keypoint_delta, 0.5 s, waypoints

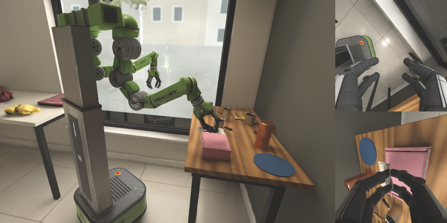R 241 369 754, 58 81 -10, -80 59 14, 0, tips 19 -6 146, 18 5 146, -18 6 147, -18 -5 146. L -113 329 1480, 0 100 0, 80 0 60, 50, tips 18 33 147, 18 -34 147, -18 -33 147, -18 33 147. Base. Camera 1308, 1 35 94, 100 -3 0

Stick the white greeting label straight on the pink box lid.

R500542527500500498500500498t500511494i500480489m500479488r500515493 L500500500t500500501i500500500m500500500r500500500 B500500500
